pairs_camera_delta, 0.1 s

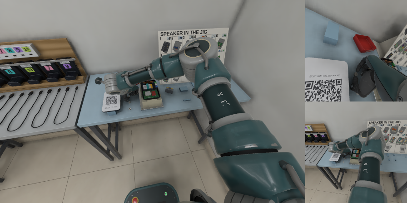R -135 -24 674, -1 63 77, 35 -72 60, 7, tips 17 31 106, 18 62 108, 7 44 68, -10 42 58, -22 41 52. Base. Camera 497, 0 -64 -77

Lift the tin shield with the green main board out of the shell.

position x=+0 y=-4 z=-4 grip=+1 thumb thumb_x=+0 thumb_y=+0 thumb_z=+1 index index_x=+0 index_y=+0 index_z=+0 middle middle_x=+0 middle_y=+0 middle_z=+4 ring ring_x=+0 ring_y=+0 ring_z=+4 little little_x=+0 little_y=+0 little_z=+3 | base forward=+0 left=+0 turn_left=+0.0
